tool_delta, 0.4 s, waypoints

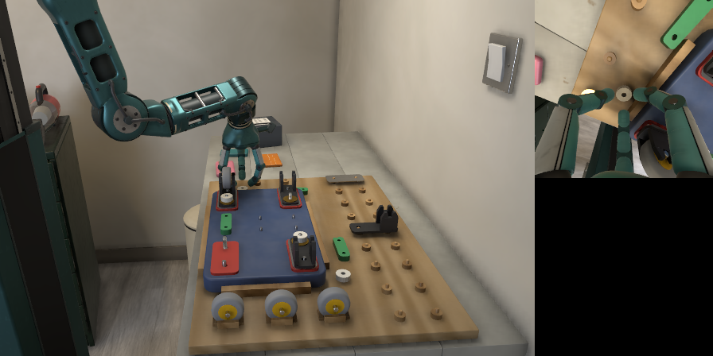R -71 466 1078, 0 100 0, 7 0 -100, 33, tips 0 -25 152, 21 12 153, -22 12 153. Base. Camera 1323, -1 40 92, 100 1 0

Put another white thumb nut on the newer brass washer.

R500500523500500501501t500500500i500500500m500500500 B500500500
